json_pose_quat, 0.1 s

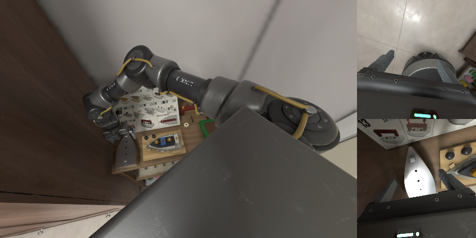R 540 -12 893, 0 0 -100, -47 -88 0, 110. L -57 452 488, 0 0 -100, 93 -36 0, 110. Base. Head -40 55. Camera 106 -47 1527, 44 -37 -82, -64 -77 0
{"right": {"position": [0.540, -0.012, 0.893], "rotation": [0.001, -0.970, 0.243, -0.001], "gripper": 0.110}, "left": {"position": [-0.057, 0.452, 0.488], "rotation": [0.001, 0.826, 0.564, 0.001], "gripper": 0.110}, "base": [0.000, 0.000, 0.000], "head": [-0.697, 0.959]}

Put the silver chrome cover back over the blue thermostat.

{"right": {"position": [0.521, -0.001, 0.871], "rotation": [0.001, -0.970, 0.244, -0.002]}, "left": {"position": [-0.057, 0.452, 0.487]}}
